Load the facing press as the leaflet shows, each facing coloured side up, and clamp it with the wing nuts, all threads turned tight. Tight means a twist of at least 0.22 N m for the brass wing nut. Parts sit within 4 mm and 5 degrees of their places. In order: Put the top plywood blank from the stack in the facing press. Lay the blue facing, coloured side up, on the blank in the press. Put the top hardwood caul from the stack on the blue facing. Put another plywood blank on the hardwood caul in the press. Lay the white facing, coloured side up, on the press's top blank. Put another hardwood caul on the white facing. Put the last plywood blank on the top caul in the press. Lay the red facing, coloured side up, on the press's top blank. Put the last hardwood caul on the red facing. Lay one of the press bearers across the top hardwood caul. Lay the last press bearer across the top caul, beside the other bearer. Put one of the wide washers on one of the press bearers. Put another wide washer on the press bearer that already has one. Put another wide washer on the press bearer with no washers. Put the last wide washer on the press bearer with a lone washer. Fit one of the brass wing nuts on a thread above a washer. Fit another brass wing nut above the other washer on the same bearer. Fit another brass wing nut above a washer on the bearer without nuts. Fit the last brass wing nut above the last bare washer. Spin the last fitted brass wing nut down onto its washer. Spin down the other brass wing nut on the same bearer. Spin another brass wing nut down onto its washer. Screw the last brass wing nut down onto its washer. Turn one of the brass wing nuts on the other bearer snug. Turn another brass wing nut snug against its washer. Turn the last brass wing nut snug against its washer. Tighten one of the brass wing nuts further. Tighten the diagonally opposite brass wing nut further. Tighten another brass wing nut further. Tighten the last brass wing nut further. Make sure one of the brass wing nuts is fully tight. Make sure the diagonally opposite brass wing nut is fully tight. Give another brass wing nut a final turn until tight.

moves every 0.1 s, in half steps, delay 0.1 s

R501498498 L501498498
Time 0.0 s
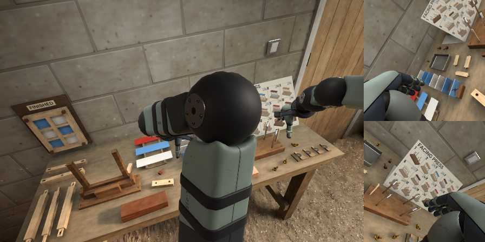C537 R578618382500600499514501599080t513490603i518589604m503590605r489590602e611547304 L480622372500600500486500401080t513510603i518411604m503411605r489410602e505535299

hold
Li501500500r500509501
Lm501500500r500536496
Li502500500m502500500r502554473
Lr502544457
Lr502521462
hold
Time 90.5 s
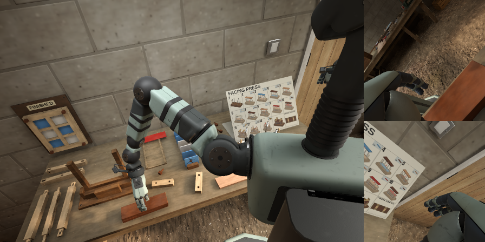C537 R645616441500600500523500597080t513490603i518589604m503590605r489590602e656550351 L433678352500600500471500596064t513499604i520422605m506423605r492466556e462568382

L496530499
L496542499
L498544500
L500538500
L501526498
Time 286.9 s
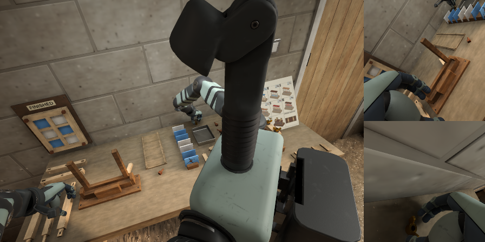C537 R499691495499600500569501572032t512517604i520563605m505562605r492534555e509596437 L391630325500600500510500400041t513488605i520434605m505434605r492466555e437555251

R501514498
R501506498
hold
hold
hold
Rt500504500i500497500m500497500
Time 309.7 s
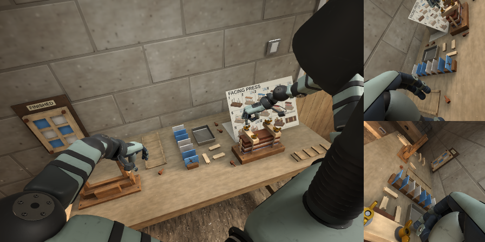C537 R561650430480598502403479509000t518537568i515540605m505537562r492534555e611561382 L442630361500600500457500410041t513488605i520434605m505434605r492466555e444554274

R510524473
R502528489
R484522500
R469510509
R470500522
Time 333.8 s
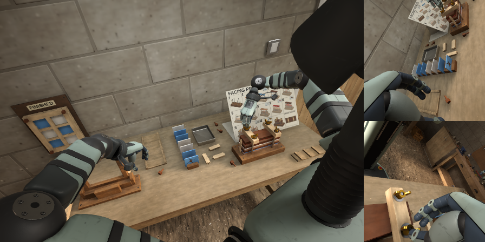C537 R562650429500600500436500423012t513527604i520551606m506552606r492534555e595577393 L442630361500600500457500410041t513488605i520434605m505434605r492466555e444554274

hold
hold
R501500498
R501500496
hold
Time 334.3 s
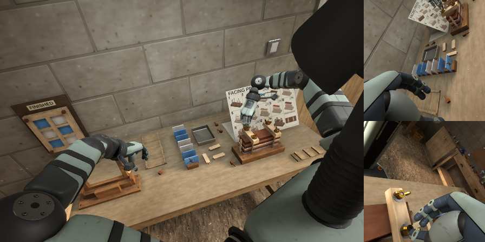C537 R562650429500600500436500423012t513527604i520551606m506552606r492534555e595577393 L442630361500600500457500410041t513488605i520434605m505434605r492466555e444554274

hold
hold
R501514498500494500500
R501526498500498500500
R499524496500538500500
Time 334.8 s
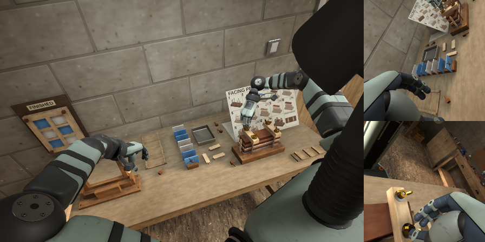C537 R562652429500600500438500422012t513527604i520551606m506552606r492534555e595578393 L442630361500600500457500410041t513488605i520434605m505434605r492466555e444554274

R497512495500584500500
R501502494500608500500m499499499
R501500496500612500500t500501500e494418456
R501500498500612498500m499498499
R501500498500612498500
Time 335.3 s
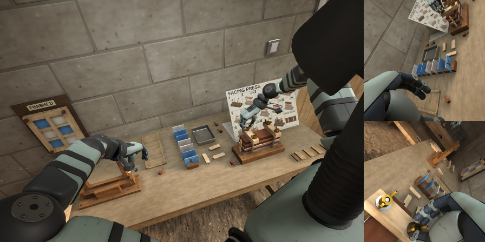C537 R561655428500600500400500491014t511526605i520551606m505554606r492534555e592563387 L442630361500600500457500410041t513488605i520434605m505434605r492466555e444554274

R500502498500612500500t502502500m500497499
R500502498502612500500m500495499
R501500498501610498500m500495498
R501500498500608500500
R501502498500604500500t502501500m499493498
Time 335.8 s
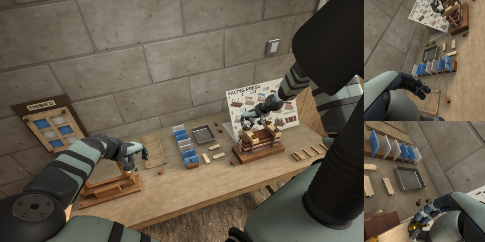C537 R560655428500600500440500580013t512527605i520551606m506555606r492534555e583549374 L442630361500600500457500410041t513488605i520434605m505434605r492466555e444555274

R502502500500602500500e409498464
R502500500500604500500m499492497
R504500499500608500500m499492497
R504502501500610500500t501501499m499491496
R504502501500612500500
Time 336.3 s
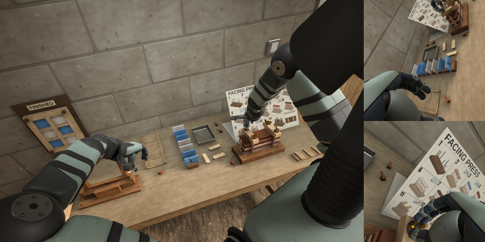C537 R560655429500600500531500595012t513527605i520551606m505554606r492534555e560548364 L442630361500600500457500410041t513488605i520434605m505434605r492466555e444554274

R506502499498614500500t500501499
R505502497498616500500
R503502497498616500500
R503502497498616500500t500504499
R503502495499614502500
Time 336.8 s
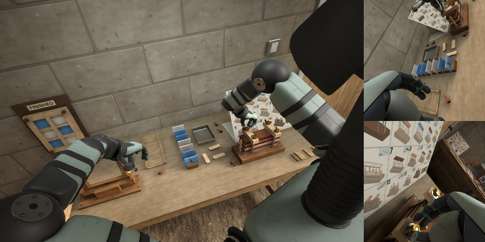C537 R561655430500600501598499522014t512524605i520551606m505551605r492534555e550560368 L442630361500600500457500410041t513488605i520434605m505434605r492466555e444554274

R503502495499614502500t501505500
R501500496498562500500
R499500496498482500500t503506499
R499494496500428500500t504507499
R499490494500414500500
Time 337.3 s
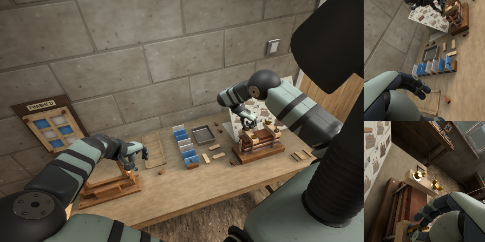C537 R561655430500600500598500479013t512525605i520551606m505550604r492534555e551570377 L442630361500600500457500410041t513488605i520434605m505434605r492466555e444554274

R499484496500412500500m500497499
R499478496500410500500t500504499
R511474502500402500500t499499500m501499500
R528476506500392500500t498497500m501503501
R539484507500386500500t498496501m500504502
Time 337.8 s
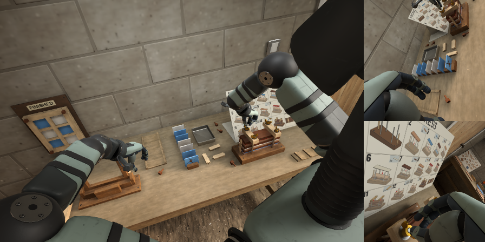C537 R562650430500600500580500560006t514530604i520551606m505547603r492534555e552554365 L442630361500600500457500410041t513488605i520434605m505434605r492466555e444554274

R543492508500386500500m500504502
R541498509500392500500e594468516
R537498510500396502500m500501500e601482525
R535498508500400502500e615494532
R533498508502398500500
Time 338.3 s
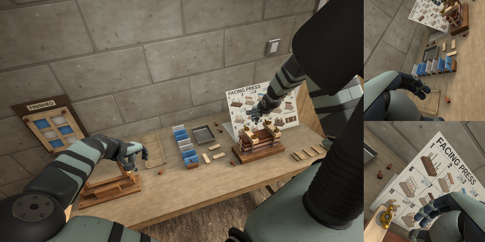C537 R572649432500600499494501600012t512527605i520551606m505551605r492534555e574543365 L442630361500600500457500410041t513488605i520434605m505434605r492466555e444555274

R535500508502396500500
R537502510500392500500
R537502510500386502500
R539504509502382501500
R539504509502380501500e562586553
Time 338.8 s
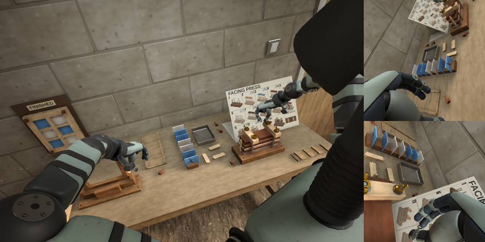C537 R581649435500600500414500550012t512527605i520551606m505551605r492534555e603550376 L442630361500600500457500410041t513488605i520434605m505434605r492466555e444554274

R537504508502380500500e552598553
R539502507500384500500
R532500503500422500500
R518498500502468500500
hold
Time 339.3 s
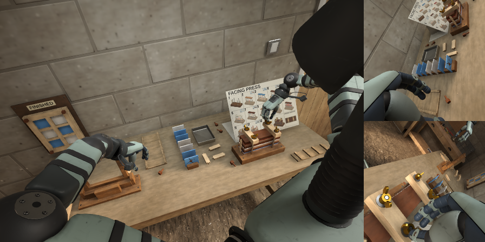C537 R591651437500600500407499463012t512527605i520551606m505551605r492534555e615574388 L443630361500600500457500410041t513488605i520434605m505434605r492466555e444555274

hold
hold
hold
R500514498500500498500
R499524494498506499500
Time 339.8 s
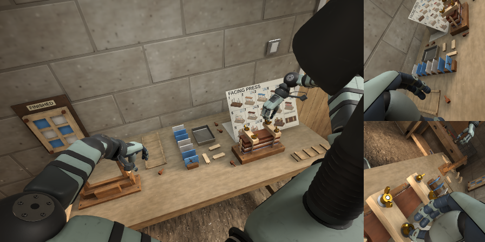C537 R590651437500600500407500463012t512527605i520551606m505551605r492534555e615574388 L442630361500600500457500410041t513488605i520434605m505434605r492466555e444555274

R496522493498544500500
R495512495500588500500
R497500495501610498500
R499498494500614498500t501501499
R499500496500614500500t501502499
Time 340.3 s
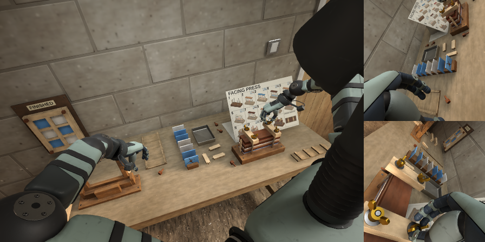C537 R589655436500600499403501525014t511526605i520551606m505553606r492534555e612564383 L443630361500600500457500410041t513488605i520434605m505434605r492466555e444554274

R500500498500614500500t502502499
R500500498500614498500m500497499
R500500498501612498500t502502500
R500500498501608498500t502501500
R500500500500606500500m499495499
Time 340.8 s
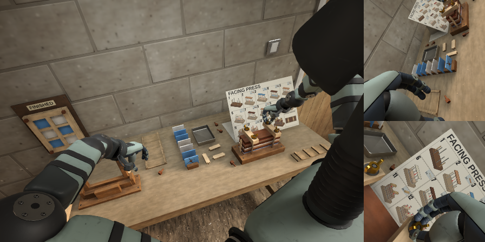C537 R589655437500600500472500596013t513527604i520551606m506555606r492534555e600549375 L442630361500600500457500410041t513488605i520434605m505434605r492466555e444555274

R500500500500606500500t500499500m499494498
R502500500500608500500
R504500499500612500500m499494498
R504500499500614500500
R502502500500616500500m499494498
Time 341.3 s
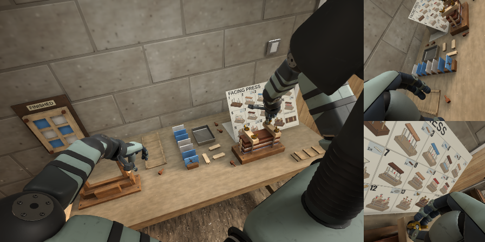C537 R589655438500600500564500576012t513527604i520551606m505553606r492534555e574550373 L442630361500600500457500410041t513488605i520434605m505434605r492466555e444554274

R502502500500616500500m500495498
R503502497500616500500
R503502497500616500500t500501500m500496498
R503502497498616500500t500502500
R503502497499612502500
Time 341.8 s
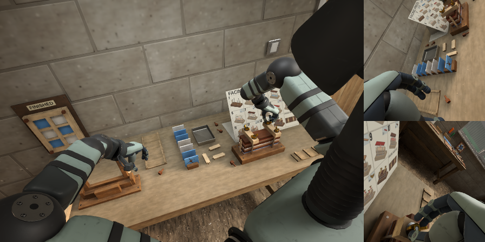C537 R590655438501600500598499482013t512525605i520551606m505551605r492534555e565565382 L442630361500600500457500410041t513488605i520434605m505434605r492466555e444554274

R501500496500556502500t500503500
R499498496500476500500t501504500m500497499
R497492495500426500500
R497488495500412500500t501504499m500498499
R497482497500410500500m500499499
